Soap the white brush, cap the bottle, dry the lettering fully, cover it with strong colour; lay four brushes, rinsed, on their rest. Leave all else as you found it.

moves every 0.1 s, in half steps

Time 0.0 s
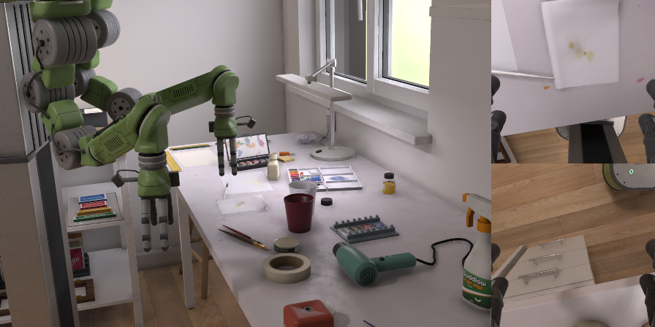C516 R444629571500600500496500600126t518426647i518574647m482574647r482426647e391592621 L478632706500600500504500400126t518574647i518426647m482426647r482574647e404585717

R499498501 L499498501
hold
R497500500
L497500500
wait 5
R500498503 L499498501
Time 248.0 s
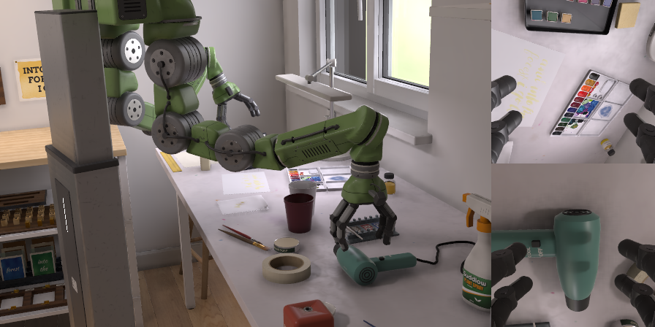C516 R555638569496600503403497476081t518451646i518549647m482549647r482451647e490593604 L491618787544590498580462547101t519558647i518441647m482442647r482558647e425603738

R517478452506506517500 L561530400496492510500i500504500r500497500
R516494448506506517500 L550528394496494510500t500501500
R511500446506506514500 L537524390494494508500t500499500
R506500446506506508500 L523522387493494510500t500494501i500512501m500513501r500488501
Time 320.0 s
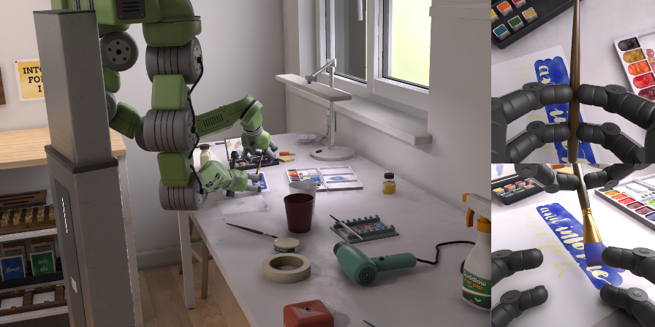C516 R492658742541536584590500456046t518469631i518531631m482531631r482469631e453621616 L504646764515581557596502472002t519509630i518492631m482491630r482510630e421606712

L486516500496506504500
L496506501
Rr500485504
hold
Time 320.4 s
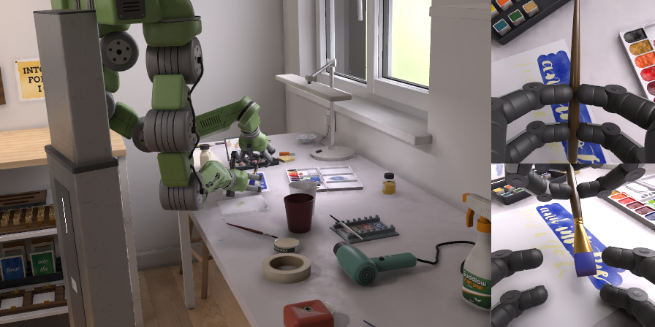C516 R492658742541536584590500456046t518469631i518531631m482531631r482469631e453621616 L502648763515582555595503470002t519509630i518492631m482491630r482510630e419606711

L501504504
L503514503
L501522501
L501522501501502501500
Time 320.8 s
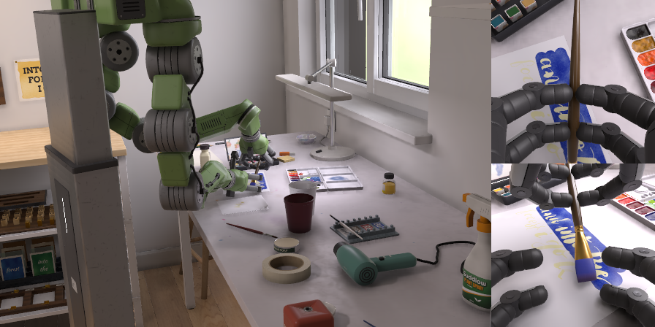C516 R492658742541536584590500456046t518469631i518531631m482531631r482469631e453621616 L502651763515582556595503470002t519509630i518492631m482491630r482510630e419607711

L501514504
L500506511
L499504521
L499502538
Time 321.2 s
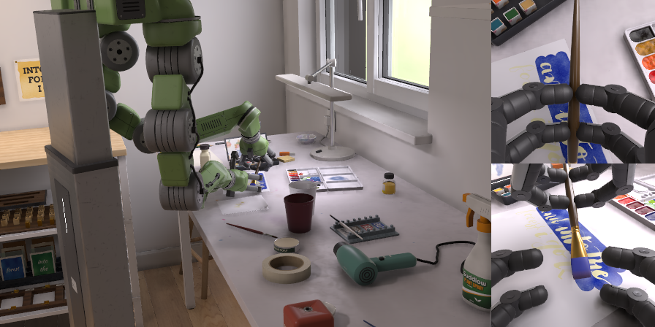C516 R492658742541536584590500456046t518469631i518531631m482531631r482469631e453621616 L503652766515582556595504469002t519509631i518492631m482491630r482510630e419608712

L498502549
L497504554
L497502557
L497500557
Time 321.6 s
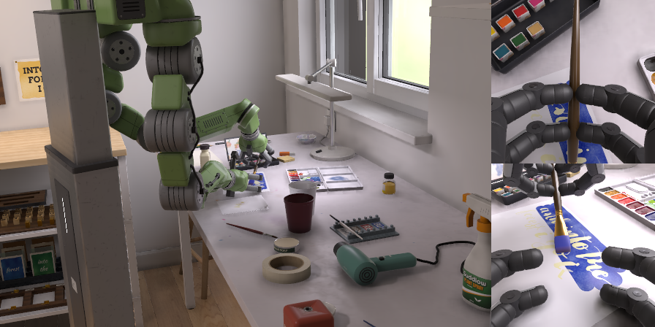C516 R492658742541536584590500456046t518469631i518531631m482531631r482469631e453621616 L502652778515582555595504469002t519509631i518492631m482491630r482510630e422608714

L497500557
L497502554
L497502554
L497502554
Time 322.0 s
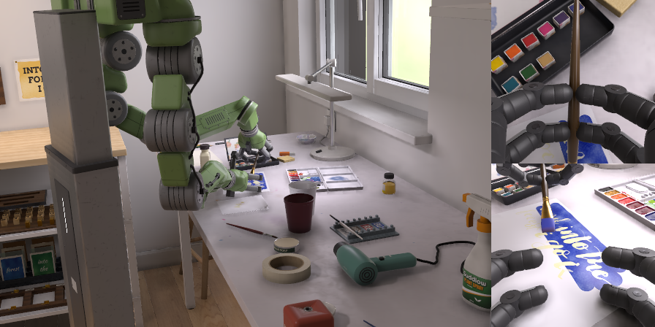C516 R492658742541536584590500456046t518469631i518531631m482531631r482469631e453621616 L501652789515582555595504469002t519509631i518492631m482491630r482510630e424607718

L497502554
Rm500507503 L498502555
L498502555
L497502554
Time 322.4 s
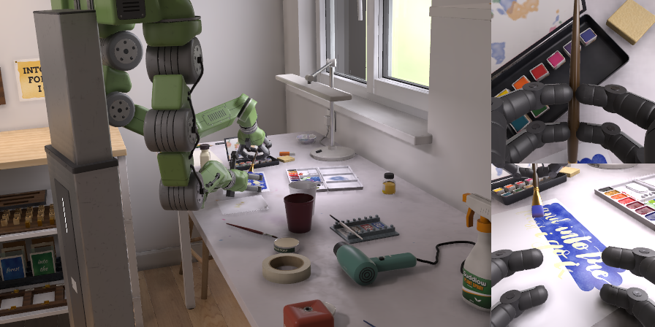C516 R492658742541536584590500456046t518469631i518531631m482531631r482469631e453621616 L501652801515582555595504469002t519509631i518492631m482491630r482510630e428606723

L497502551
L499502541
L500500528
L499494516
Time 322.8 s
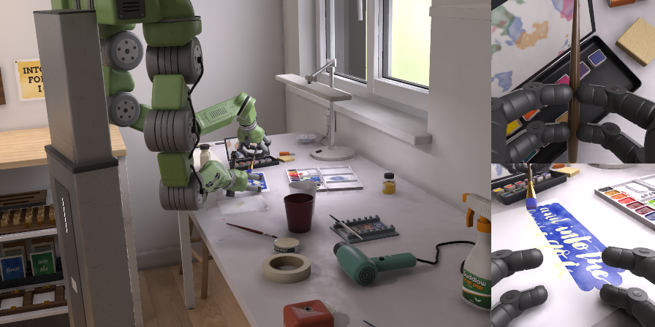C516 R492658742541536584590500456046t518469631i518531631m482531631r482469631e453621616 L500651808515582556595504469002t519509631i518492631m482491630r482510630e430605727

L499488510
L501478504
L501472501
L500482500
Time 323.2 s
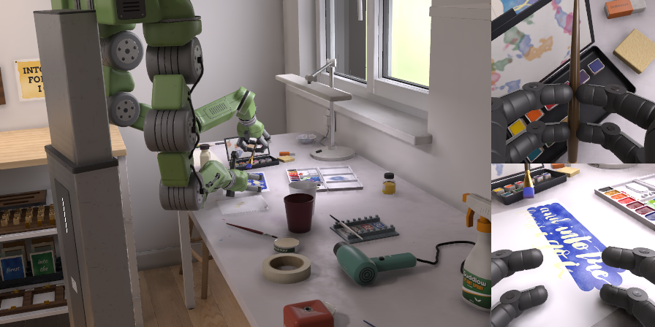C516 R492658742541536584590500456046t518469631i518531631m482531631r482469631e453621616 L500646809515582556595504469002t519509631i518492631m482491630r482510630e430604728

hold
L500500503
hold
L500500497
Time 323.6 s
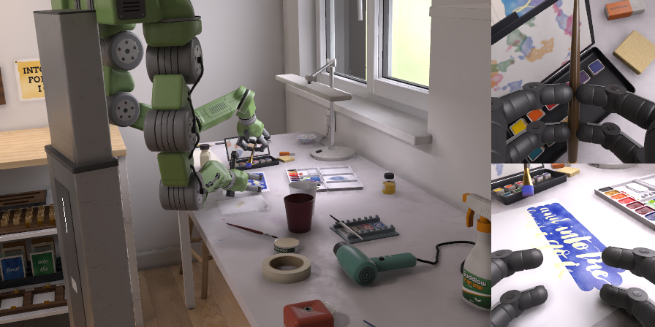C516 R492658742541536584590500456046t518469631i518531631m482531631r482469631e453621616 L500646809515582556595504469002t519509631i518492631m482491630r482510630e430604728

L500494466503498497500
L499488431507498496500
Rr500484504 L497494401
L497502384503500500500
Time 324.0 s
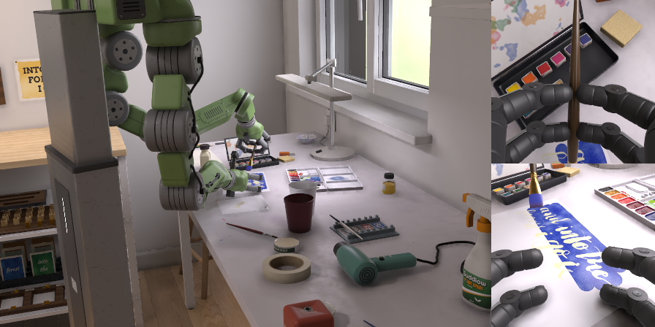C516 R492658742541536584590500456046t518469631i518531631m482531631r482469631e453621616 L500644792516579559595503470002t519509631i518492631m482491630r482510630e425606720

L497506378
Rm500507502 L497508381
L497508395
L499508414
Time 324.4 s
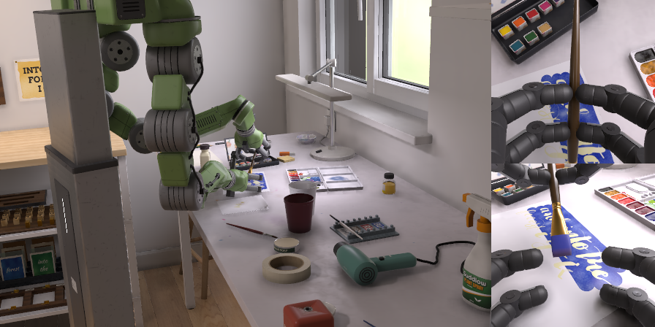C516 R492658742541536584590500456046t518469631i518531631m482531631r482469631e453621616 L499645767516579560595503470002t519509631i518492631m482491630r482510630e416607711

L500520452t499481485i501528478m501529475r501470475
L501530484
L500526500
L501516504
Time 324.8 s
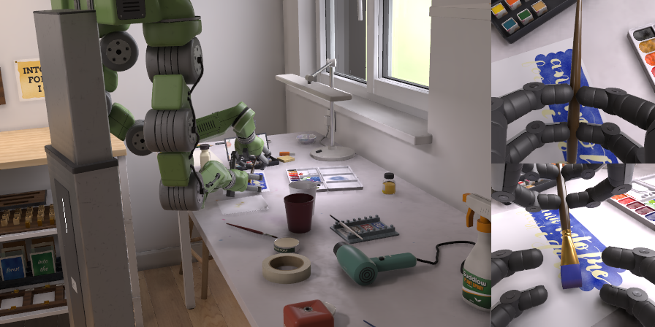C516 R492658742541536584590500456046t518469631i518531631m482531631r482469631e453621616 L499650763516579559595503470002t517510631i518492631m482491630r482510630e414609710

L500508511
L500504523
L499502535
L497502548
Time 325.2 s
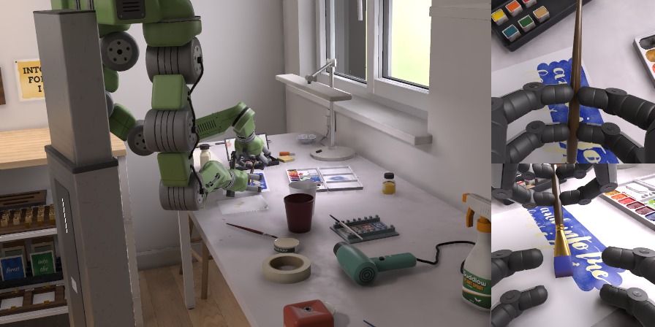C516 R492658742541536584590500456046t518469631i518531631m482531631r482469631e453621616 L499650769516579559595503470002t517510631i518492631m482491630r482510630e415609711

L497502554
L496500555
L498500555
L497502554
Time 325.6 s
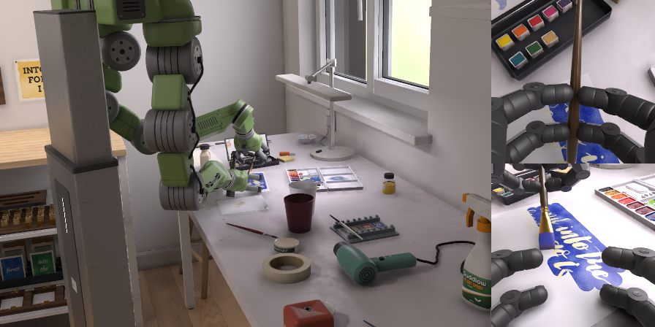C516 R492658742541536584590500456046t518469631i518531631m482531631r482469631e453621616 L498650780516579559595503470002t517510631i518492631m482491630r482510630e418609713

L497502554
L497502554
L497500557
L497502554t502480484
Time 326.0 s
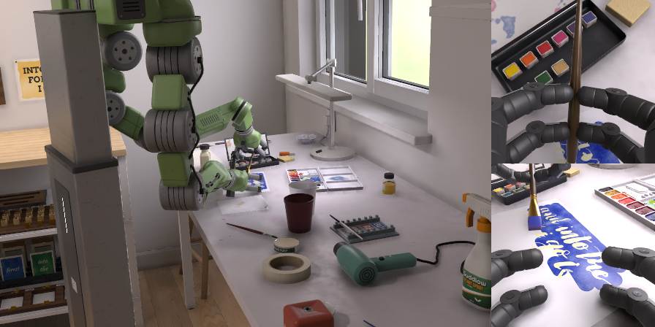C516 R492658742541536584590500456046t518469631i518531631m482531631r482469631e453621616 L497650792516579559595503470002t517510631i518492631m482491630r482510630e421609717

L497502554
L497502554
Rm500507503 L497500554
L497502551
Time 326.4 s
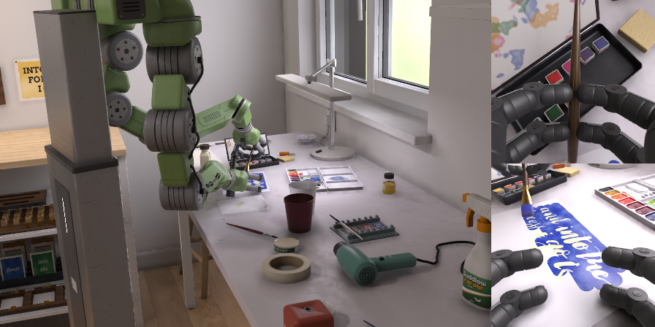C516 R492658742541536584590500456046t518469631i518531631m482531631r482469631e453621616 L497650803516579559595503470002t519509631i518492631m482491630r482510630e424608722

L497502540
L499500527
L499496516
L500490508
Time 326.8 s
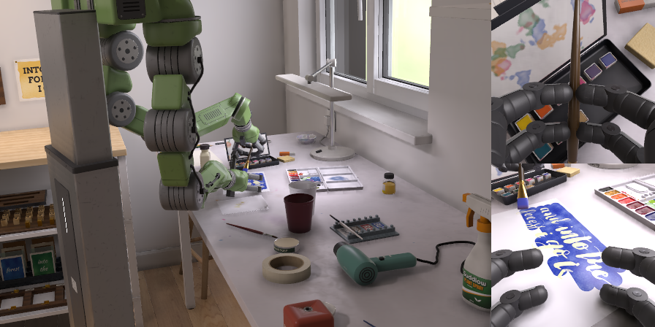C516 R492658742541536584590500456046t518469631i518531631m482531631r482469631e453621616 L496650808516579559595503470002t519509631i518492631m482491630r482510630e426607725

L501478504
L500470503
L499480501
hold
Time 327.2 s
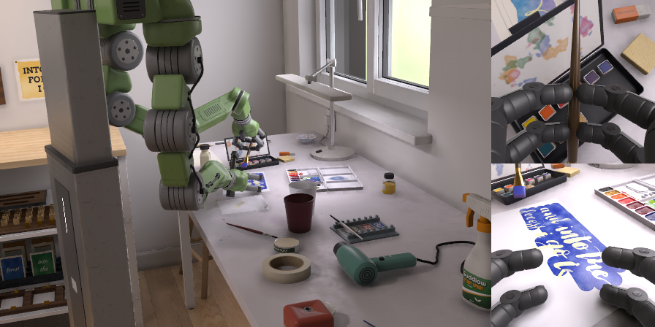C516 R492658742541536584590500456046t518469631i518531631m482531631r482469631e453621616 L496645809516579559595503470002t519509631i518492631m482491630r482510630e426606725

hold
L501502501
hold
hold
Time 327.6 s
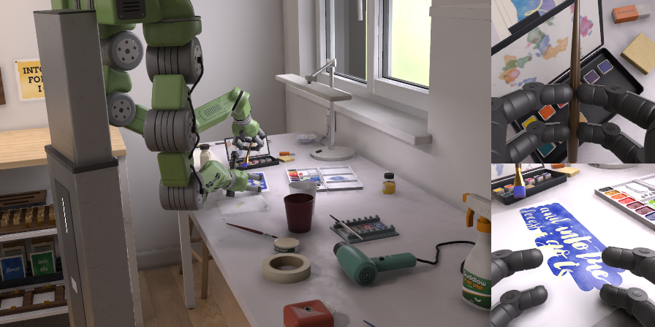C516 R492658742541536584590500456046t518469631i518531631m482531631r482469631e453621616 L496645809516579559595503470002t519509631i518492631m482491630r482510630e426606725

L501496467
L504490431
L506494404
L507506388
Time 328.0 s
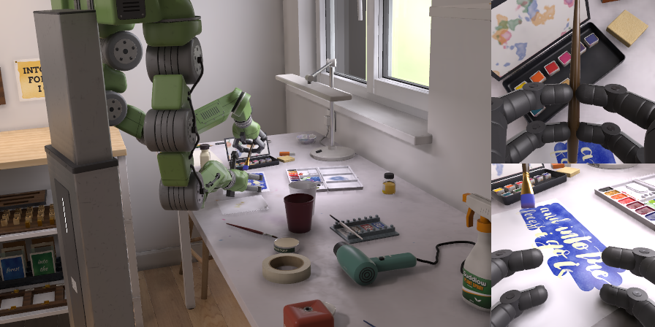C516 R492658742541536584590500456046t518469631i518531631m482531631r482469631e453621616 L497644792516579559595503470002t519509631i518492631m482491630r482510630e422607719

L507512383
L507510385
L507510397
L506512418
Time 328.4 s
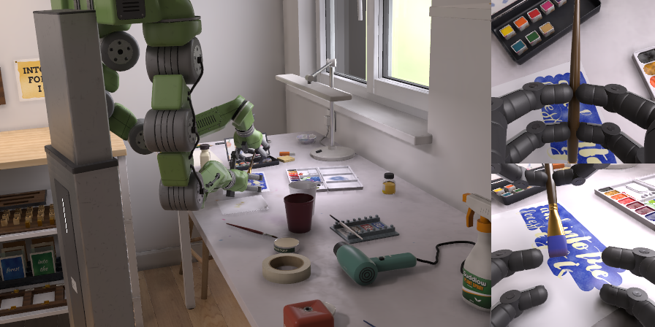C516 R492658742541536584590500456046t518469631i518531631m482531631r482469631e453621616 L499646768516579560595503470002t519509631i518492631m482491630r482510630e416608711

L504520453
L503528486
Rr500485503 L501526501
L501516504
